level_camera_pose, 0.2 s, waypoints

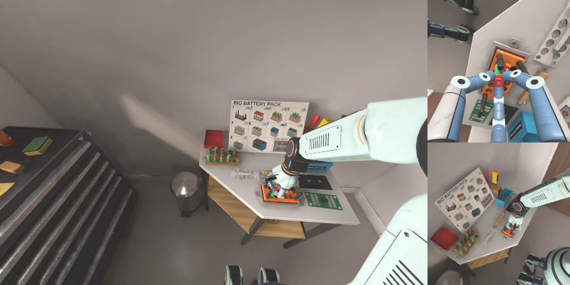R 263 575 278, 0 100 0, 24 0 97, 13, tips 0 -14 146, 12 7 146, -13 8 146. Base. Camera 682, 0 72 69, 100 0 0
R566644320500600500524500597013t500500500i500500500m500500500 B500500500

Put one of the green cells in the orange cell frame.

R566644320502600499524500597001t500508497i490494495m510494494
